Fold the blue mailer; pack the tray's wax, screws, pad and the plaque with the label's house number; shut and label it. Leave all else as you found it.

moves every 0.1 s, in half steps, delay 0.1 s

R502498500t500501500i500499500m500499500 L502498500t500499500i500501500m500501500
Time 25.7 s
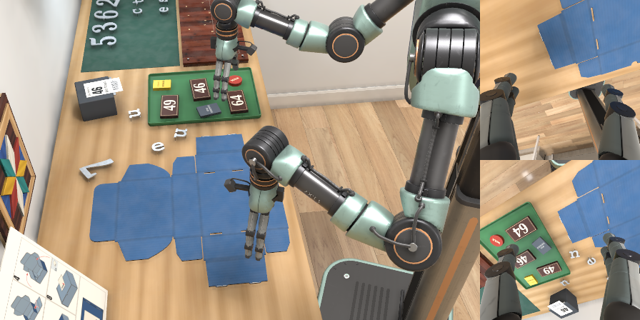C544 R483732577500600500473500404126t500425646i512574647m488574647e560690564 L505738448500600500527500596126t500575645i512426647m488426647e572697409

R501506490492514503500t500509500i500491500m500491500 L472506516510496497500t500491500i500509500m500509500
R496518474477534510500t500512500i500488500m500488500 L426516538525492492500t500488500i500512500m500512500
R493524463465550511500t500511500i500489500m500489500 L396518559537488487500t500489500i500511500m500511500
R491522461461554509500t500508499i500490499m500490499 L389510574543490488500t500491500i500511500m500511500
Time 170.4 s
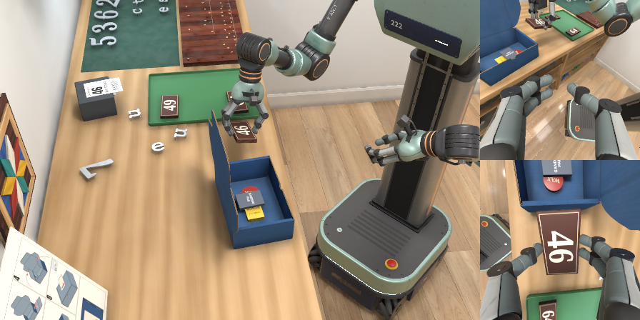C544 R496752542488596476404482479054t500465645i512536646m488536646e549738606 L578733509440557556562489578021t500520645i512481647m488481646e663743521

R527498375520500489500
R517502384522500488500
R510502400517500489500
R506502420514500492500
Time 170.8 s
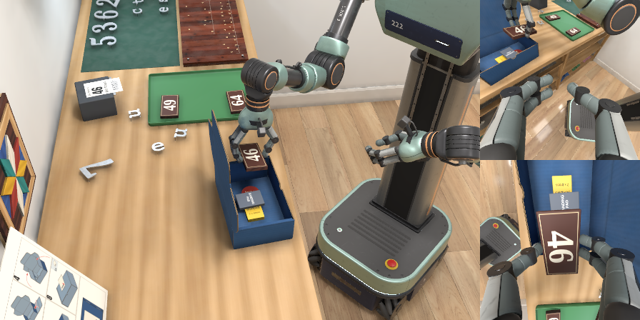C544 R501753517496599490403494477053t500465645i512536646m488536646e551723581 L578733509440557556562489578021t500520645i512481647m488481646e663743521

R503504434510500493500
R502504438509500495500
R494514453507500496500
R484528477503500497500
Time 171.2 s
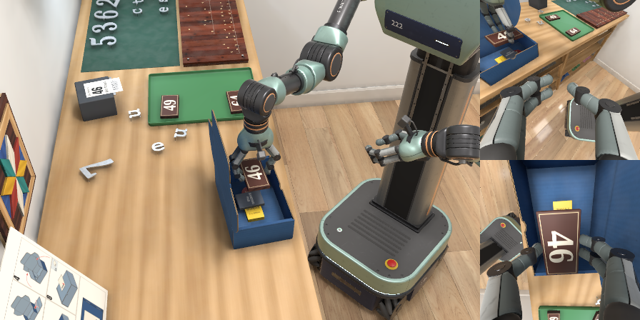C544 R501754505499600497403499477053t500465645i512536646m488536646e547712573 L578733509440557556562489578021t500520645i512481647m488481646e663743521

R482544495
R489552503
R498556504
R501556504
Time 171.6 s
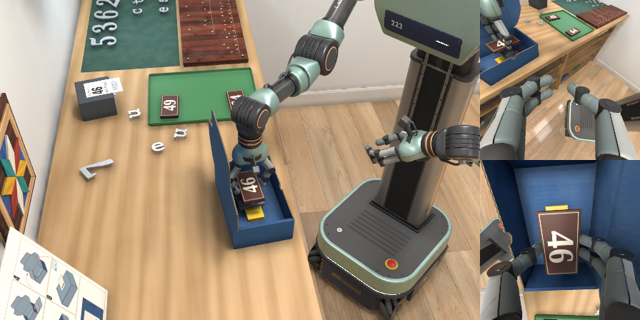C544 R498765504501600498403500477053t500465645i512536646m488536646e543706571 L578733509440557556562489578021t500520645i512481647m488481646e663743521

R501544504
R501530504
R503514503
hold
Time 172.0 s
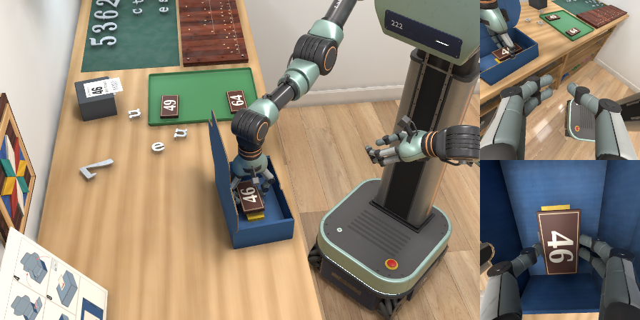C544 R498772504500600498403500477053t500465645i512536646m488536646e542706571 L578733509440557556562489578021t500520645i512481647m488481646e663743521

hold
R501498504
hold
hold
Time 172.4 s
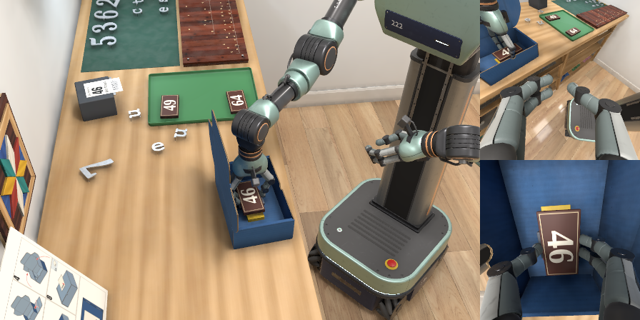C544 R498772504500600498403500477053t500465645i512536646m488536646e542706571 L578733509440557556562489578021t500520645i512481647m488481646e663743521

R500500506
R498500507
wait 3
Rt500505500i500496500m500496500
Rt500501500i500499500m500499500
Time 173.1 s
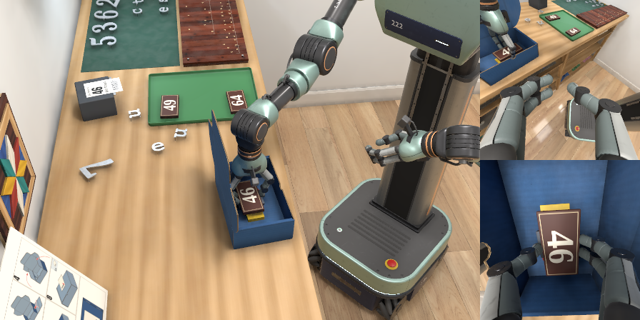C544 R498772504500600498403500477053t500465645i512536646m488536646e542706571 L578733509440557556562489578021t500520645i512481647m488481646e663743521

Rt500499500i500501500m500501500
Rt500498500i500503500m500503500
Rt500496500i500504500m500504500
Rt500493500i500506500m500506500
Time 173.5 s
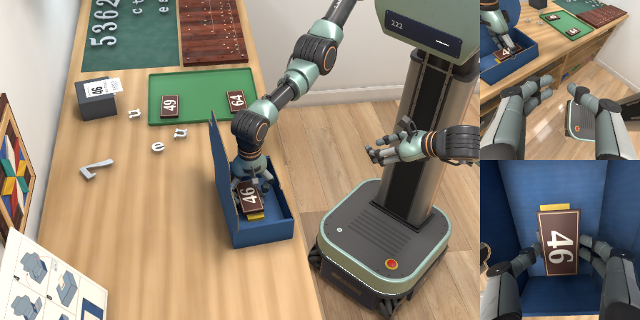C544 R498772504500600498403500477057t500464645i512537647m488537646e542706571 L578733509440557556562489578021t500520645i512481647m488481646e663743521

Rt500491500
Rt500492500
Rt500497500
hold
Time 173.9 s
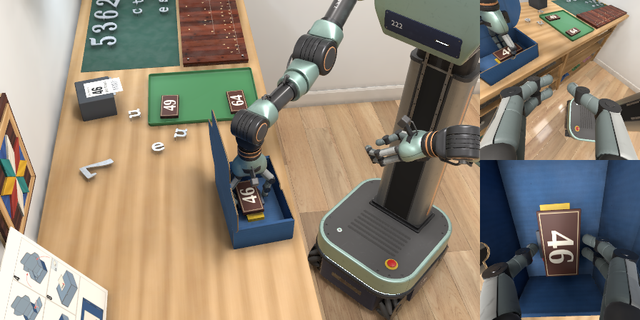C544 R498773504500600498403500477071t500455645i512543647m488543646e542706571 L578733509440557556562489578021t500520645i512481647m488481646e663743521

R503492503t500501500
R503478503
R504462504t500501500
R508444506
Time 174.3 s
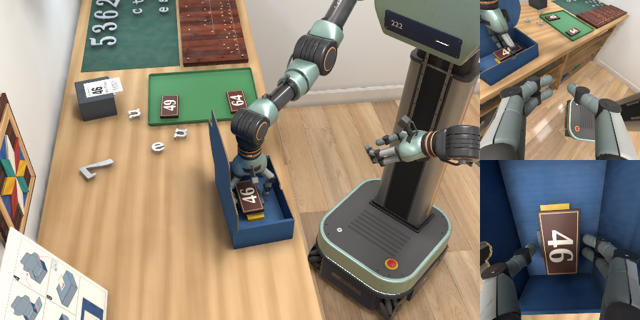C544 R498770504500600498403500477071t500455645i512543646m488543646e543707572 L578733509440557556562489578021t500520645i512481647m488481646e663743521

R514432506
R515426505
R522430509499500499500t500507500i500493500m500493500
R532444522493500498500t500512500i500488500m500488500
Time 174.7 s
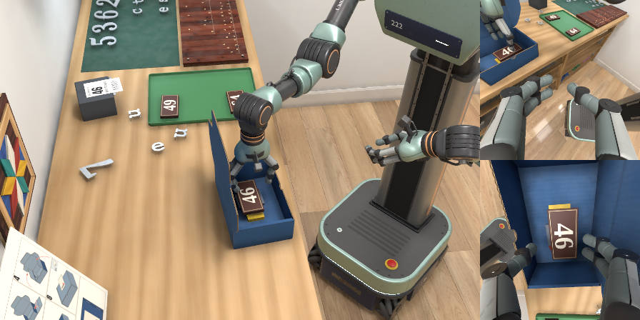C544 R500759505500600498403500477070t500455645i512543646m488543646e545709572 L578733509440557556562489578021t500520645i512481647m488481646e663743521

R542458532486500497500t500512500i500488500m500488500
R544464538473500492500t500512500i500488500m500488500
R543466537463500491500t500512500i500488500m500488500
R533474532465500492500t500512500i500488500m500488500
